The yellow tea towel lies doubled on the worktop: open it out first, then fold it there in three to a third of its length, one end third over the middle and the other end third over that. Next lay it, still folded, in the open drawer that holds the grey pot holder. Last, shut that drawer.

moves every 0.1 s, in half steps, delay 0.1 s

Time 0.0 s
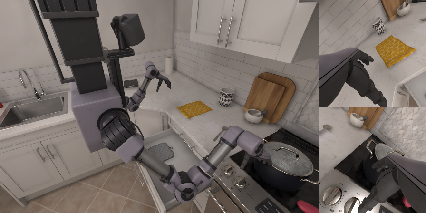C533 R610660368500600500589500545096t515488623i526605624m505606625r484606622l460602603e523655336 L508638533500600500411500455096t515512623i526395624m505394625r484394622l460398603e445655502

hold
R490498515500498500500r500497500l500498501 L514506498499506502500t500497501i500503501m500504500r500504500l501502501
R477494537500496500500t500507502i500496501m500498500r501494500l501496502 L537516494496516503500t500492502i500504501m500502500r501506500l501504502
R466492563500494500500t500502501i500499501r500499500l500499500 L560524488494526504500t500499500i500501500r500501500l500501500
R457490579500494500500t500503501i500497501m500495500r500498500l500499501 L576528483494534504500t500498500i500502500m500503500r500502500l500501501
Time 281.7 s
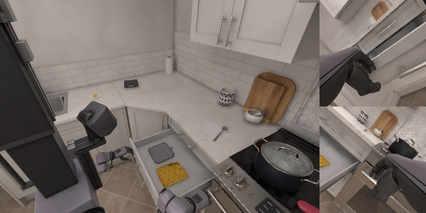C533 R545703345523596518575471559035t515522624i523572625m505572625r487572622l467572609e485737308 L438743449545584531430555453035t515478624i523428625m505428625r487428621l466427609e325728391

L499500497
hold
hold
hold
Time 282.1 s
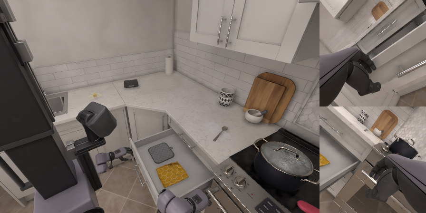C533 R545703344523596518575471559035t515522624i523572625m505572625r487572622l467572609e485737308 L437743448545584531431555453035t515478624i523428625m505428625r487428621l466427609e324727391

hold
L512502506
L528504516501500498500
L546504524502500496500
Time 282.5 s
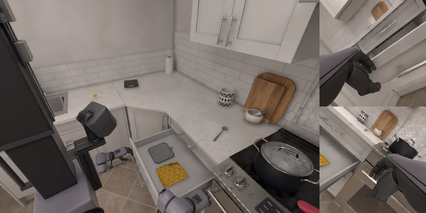C533 R545703344523596518575471559035t515522624i523572625m505572625r487572622l467572609e485737308 L438743449545584531431555453035t515478624i523428625m505428625r487428621l466427609e326729390

L557504529502500496500
L571504536502502496500
L586504543502504496500m500493502
L593502547502504496500m500492502
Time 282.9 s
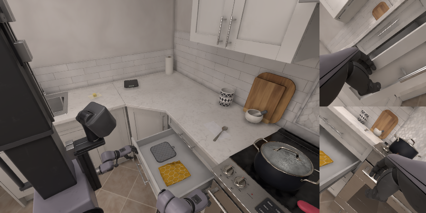C533 R544704344523596518575471559035t515522624i523572625m505572625r487572622l467572609e485737309 L448744454548582532432557454032t515478624i523429625m505434624r487428621l466427609e342740388

L595502548502504496500m500491502
L593500547504506497500m500491502
L591498546504506497500m500491502
L593498547502504496500
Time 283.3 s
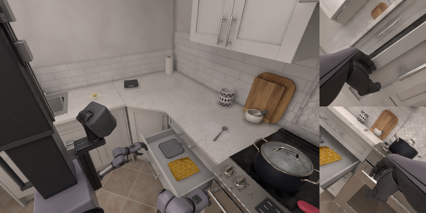C533 R545703344523596518575471559035t515522624i523572625m505572625r487572622l467572609e485737309 L469745465551580532432560458034t515478624i523428625m505431625r487428621l466427609e369748395

L593498547503504495500m500491502
L593498547503504495500
L593498547503504495500
L591498546502504496500
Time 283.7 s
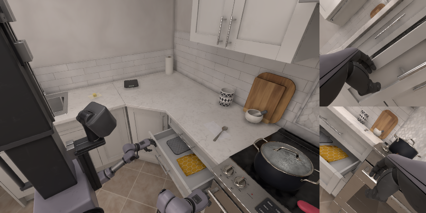C533 R545703344523596518575471559035t515522624i523572625m505572625r487572622l467572609e485737309 L485745473554578531433563460035t515478624i523428625m505429626r487428621l466427609e384749400

L591498546504504497500
L591498546505504496500
L593498547503504495500
L593498547503504495500
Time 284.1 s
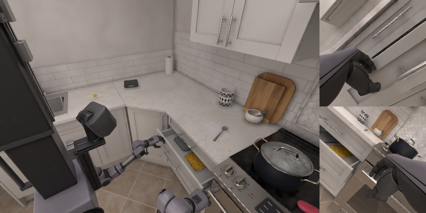C533 R545703344523596518575471559035t515522624i523572625m505572625r487572622l467572609e485737309 L506745483558575531434566464035t515478624i523428625m505428626r487428621l466427609e405743409

L589498545504504497500
L573498537504504497500
L552498526m500494500
L525500513
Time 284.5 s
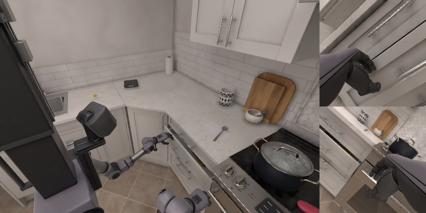C533 R545703344523596518575471559035t515522624i523572625m505572625r487572622l467572609e485737309 L522744491561573531435568467037t515478624i523428625m505424626r487428621l466427609e418736416

L507502504m500499499
L500502500500500500500m500502500
Lm500504500
Lm500505500
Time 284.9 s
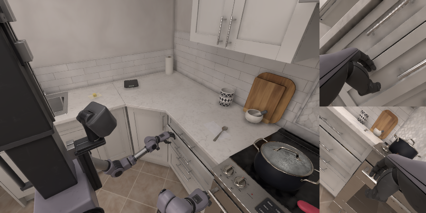C533 R545703344523596518575471559035t515522624i523572625m505572625r487572622l467572609e485737308 L524744492561573531435568467037t515478624i523428625m505423626r487428621l466427609e420735416

hold
L504500502
L507502504
L511500505
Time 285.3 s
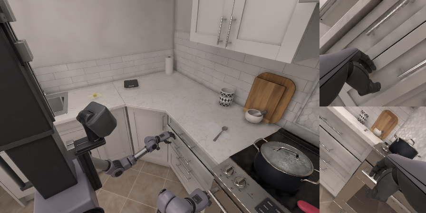C533 R545703344523596518575471559035t515522624i523572625m505572625r487572622l467572609e485737308 L525744493561573531435568467035t515478624i523428625m505428625r487428621l466427609e420735417

L511500505
L512502506
L514502507
L514502507m500497500
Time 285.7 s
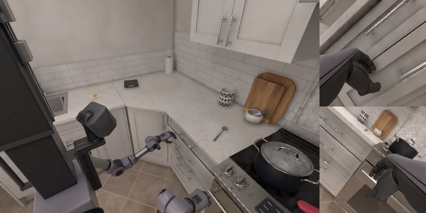C533 R545703344523596518575471559035t515522624i523572625m505572625r487572622l467572609e485737308 L526744493561573531435569467034t515478624i523428625m505430625r487428621l466427609e421734417

L514500507m500496500
L512500506
L511500505m500500501
L510500507m500501500
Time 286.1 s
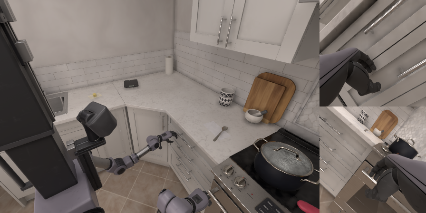C533 R545703344523596518575471559035t515522624i523572625m505572625r487572622l467572609e485737308 L529744495561573531435568467036t515478624i523428625m505427625r487428621l466427609e424732419

L510500507
L511500505
L511500505
L512502506m500497501
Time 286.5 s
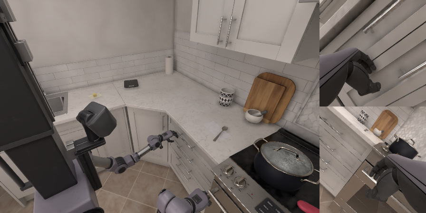C533 R544703344523596518575471559035t515522624i523572625m505572625r487572622l467572609e485737308 L531744496561573531435569467033t515478624i523428625m505431624r487428621l466427609e426730420

L516502508m500496502
L504498502500500500500m500493502
L502502501m500491503
Lm500491502
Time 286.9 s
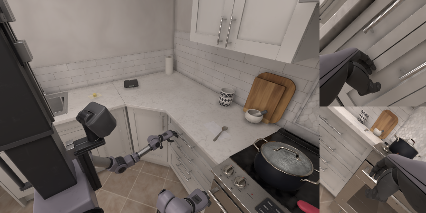C533 R545704344523596518575471559035t515522624i523572625m505572625r487572622l467572609e485737308 L531744496562572532436569468033t515478624i523428625m505432624r487428621l466427609e426730420

Lm500491502
Lm500490502
hold
L505498503499502502500t500501500i500499500m500489502r500499500l500499500
L487492495495502504500t500502500i500498500m500487502r500498500
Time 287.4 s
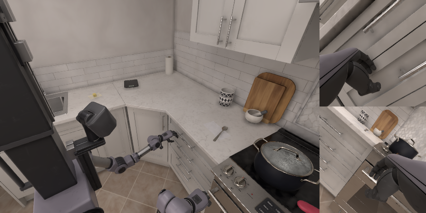C533 R544704344523596518575471559035t515522624i523572625m505572625r487572622l467572609e485737308 L531745496561572531435569468034t515478624i523428625m505430625r487428621l466427609e426730420

L462484487494502508500i500499500r500499500
L432476479495500511500t500503500i500497500m500490501r500497500l499497500
L409474472495500511500m500502499
L402470468495502511500t500505500i500496500m500503499r500496500l499496500
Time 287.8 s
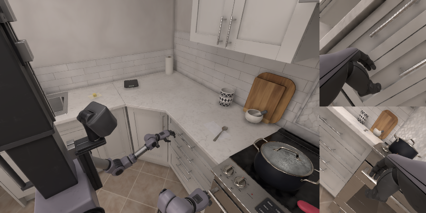C533 R545703344523596518575471559035t515522624i523572625m505572625r487572622l467572609e485737308 L519740492557577529431564465045t515481624i523425625m505418626r487425621l466424609e416737418

L405468470494502512500t500503500m500505499
L425472475495500511500t500504500i500497500m500500499r500497500l499497500
L445482481496500507500t500502500
L468490488m500499500
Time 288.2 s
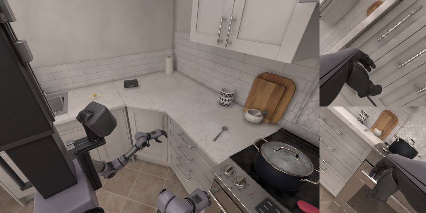C533 R545703345523596518575471559035t515522624i523572625m505572625r487572622l467572609e485737308 L503735487552581526427558464048t515485624i523422625m505421625r486421621l465421609e405741417

L488496496497502501500
hold
hold
hold
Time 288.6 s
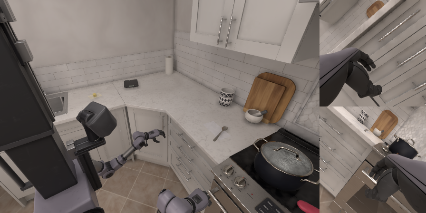C533 R545703344523596518575471559035t515522624i523572625m505572625r487572622l467572609e485737308 L501734486552582525426557464050t515485624i523421625m505420625r486421621l465420609e402741418

hold
hold
L500500500
hold
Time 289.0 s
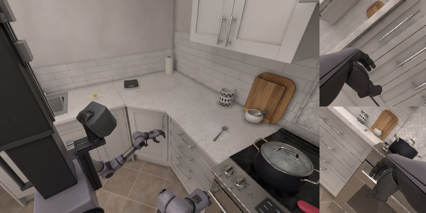C533 R545703344523596518575471559035t515522624i523572625m505572625r487572622l467572609e485737308 L501734486552582525426557464050t515485624i523421625m505420625r486421621l465420609e402741418

hold
hold
hold
hold
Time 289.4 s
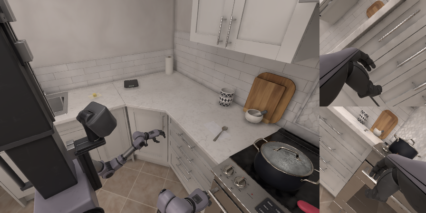C533 R545703344523596518575471559035t515522624i523572625m505572625r487572622l467572609e485737308 L501734486552582525426557464050t515485624i523421625m505420625r486421621l465420609e401741418

hold
hold
hold
hold
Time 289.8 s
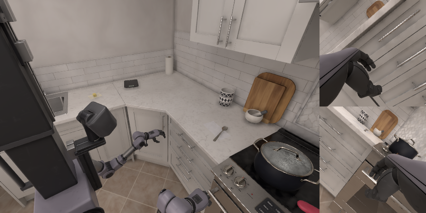C533 R545703344523596518575471559035t515522624i523572625m505572625r487572622l467572609e485737308 L501734486552582525426557464050t515485624i523421625m505420625r486421621l465420609e401741418

done
